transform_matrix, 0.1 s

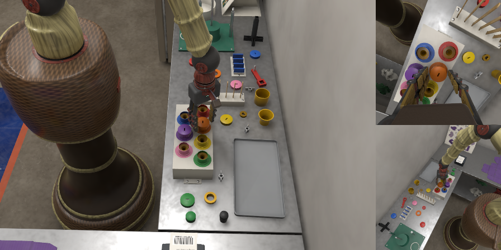R 511 -161 104, 0 0 -100, 88 47 0, 56. Camera 474 -974 1093, -1 62 -78, 100 1 0
matrix: -0.466 0.885 -0.003 0.511 0.885 0.466 0.000 -0.161 0.002 -0.003 -1.000 0.104; gripper: 0.056

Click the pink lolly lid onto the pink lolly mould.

matrix: -0.466 0.885 -0.004 0.512 0.885 0.466 0.001 -0.161 0.002 -0.003 -1.000 0.107
